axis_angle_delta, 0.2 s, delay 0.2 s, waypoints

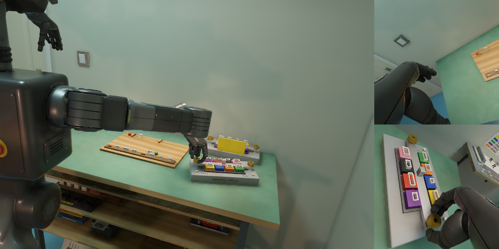R 449 -492 80, 0 0 -100, -50 -87 0, 30, tips 15 24 124, 24 69 125, 7 70 125, -10 41 63, -22 40 57. L 387 124 500, 0 0 -100, -100 0 0, 96, tips 15 12 123, 21 -106 124, 4 -106 125, -13 -107 122, -28 -104 102. Base. Camera -558 -544 598, 93 10 -34, 14 -99 9

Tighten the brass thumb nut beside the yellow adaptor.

right position: -0.2 0.0 0.0; rotation: 0.00 0.00 1.00 54.5; thumb: 0.0 0.0 0.0; index: 0.0 -0.1 0.0; middle: 0.0 0.0 -0.1; ring: 0.0 0.0 0.3; little: 0.0 0.0 0.1
left position: -0.1 0.0 0.0; rotation: -0.09 -0.91 0.41 0.2
base: 0.0 0.0 0.0
